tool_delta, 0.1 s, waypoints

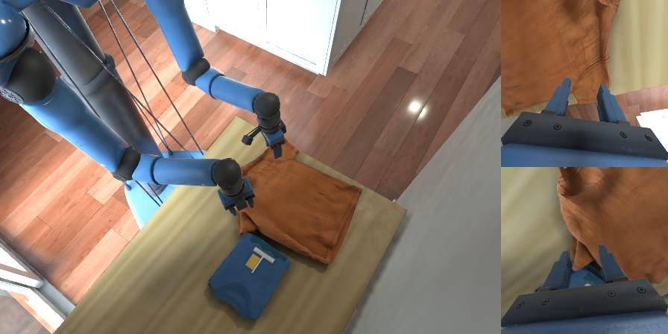R -78 1046 405, 10 99 -4, 91 -8 40, 48. L 28 1045 612, 9 99 -6, -41 9 91, 47. Base. Camera 1135, -4 89 46, 100 5 0

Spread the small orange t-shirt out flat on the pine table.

R533479498506504509500 L530531498493504485500 B500500500
